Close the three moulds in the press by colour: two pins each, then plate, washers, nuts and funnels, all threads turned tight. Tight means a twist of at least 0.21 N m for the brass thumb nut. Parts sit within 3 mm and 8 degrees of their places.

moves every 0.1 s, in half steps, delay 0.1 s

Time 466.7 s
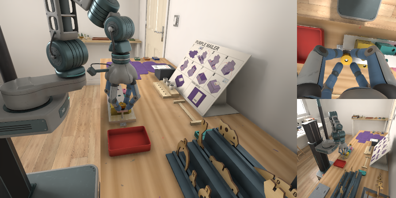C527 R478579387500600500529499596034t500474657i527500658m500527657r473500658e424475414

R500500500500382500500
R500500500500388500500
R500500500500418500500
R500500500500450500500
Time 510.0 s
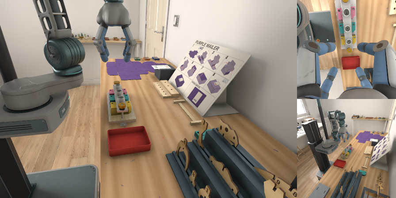C527 R472536399500600500581500442079t500451657i549500657m500549657r451500657e405477425

hold
hold
hold
hold
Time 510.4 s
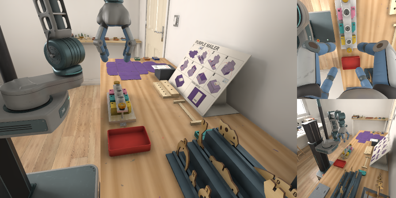C527 R472536398500600500581500442079t500451657i549500657m500549657r451500657e405477425

hold
hold
hold
hold
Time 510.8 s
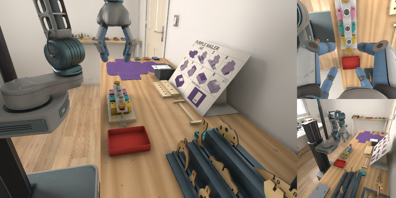C527 R472536398500600500581500442079t500451657i549500657m500549657r451500657e405477425

done
